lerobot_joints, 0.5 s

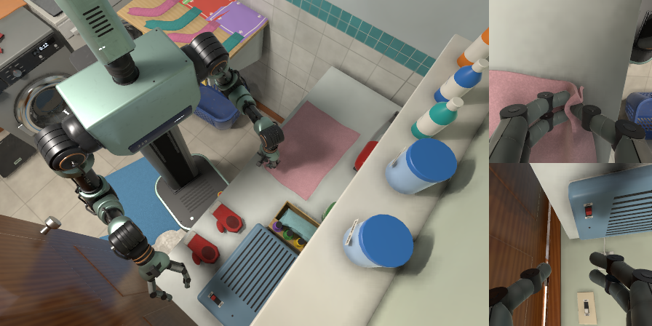R joints -4 12 137 7 -83 -81, 511 -260 1093, 76 0 -64, 0 100 0, 45, tips 0 -32 145, 12 31 146, -12 30 146. L joints -17 21 124 20 -104 22, 328 299 894, 2 0 -100, -98 -19 -2, 0, tips 0 8 142, 12 -8 144, -12 -8 144. Torso joints 821. Base. Camera 611 -73 2033, -28 24 -93, 64 77 0
{"right_j1.pos": -3.6, "right_j2.pos": 11.7, "right_j3.pos": 136.9, "right_j4.pos": 7.0, "right_j5.pos": -82.7, "right_j6.pos": -81.4, "right_grip.pos": 36, "right_thumb_x.pos": 0.0, "right_thumb_y.pos": -32.0, "right_thumb_z.pos": 145.2, "right_index_x.pos": 11.5, "right_index_y.pos": 30.6, "right_index_z.pos": 146.5, "right_middle_x.pos": -11.5, "right_middle_y.pos": 30.1, "right_middle_z.pos": 146.4, "left_j1.pos": -16.5, "left_j2.pos": 20.5, "left_j3.pos": 123.5, "left_j4.pos": 19.9, "left_j5.pos": -103.8, "left_j6.pos": 22.2, "left_grip.pos": 0, "left_thumb_x.pos": 0.0, "left_thumb_y.pos": 8.1, "left_thumb_z.pos": 142.1, "left_index_x.pos": 11.5, "left_index_y.pos": -8.1, "left_index_z.pos": 144.0, "left_middle_x.pos": -11.5, "left_middle_y.pos": -7.8, "left_middle_z.pos": 144.2, "t1.pos": 820.8, "forward.pos": 0.0, "left.pos": 0.0, "turn_left.pos": 0.0}

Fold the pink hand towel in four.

{"right_j1.pos": -3.7, "right_j2.pos": 11.7, "right_j3.pos": 136.9, "right_j4.pos": 7.0, "right_j5.pos": -82.7, "right_j6.pos": -81.4, "right_grip.pos": 36, "right_thumb_x.pos": 0.0, "right_thumb_y.pos": -32.1, "right_thumb_z.pos": 145.2, "right_index_x.pos": 11.5, "right_index_y.pos": 31.0, "right_index_z.pos": 146.8, "right_middle_x.pos": -11.5, "right_middle_y.pos": 31.1, "right_middle_z.pos": 146.1, "left_j1.pos": -11.6, "left_j2.pos": 22.2, "left_j3.pos": 124.5, "left_j4.pos": 21.5, "left_j5.pos": -106.5, "left_j6.pos": 23.5, "left_grip.pos": 0, "left_thumb_x.pos": 0.0, "left_thumb_y.pos": -8.0, "left_thumb_z.pos": 133.5, "left_index_x.pos": 11.5, "left_index_y.pos": 4.2, "left_index_z.pos": 138.5, "left_middle_x.pos": -11.5, "left_middle_y.pos": 5.4, "left_middle_z.pos": 138.0, "t1.pos": 820.9, "forward.pos": 0.1, "left.pos": -0.1, "turn_left.pos": 0.0}
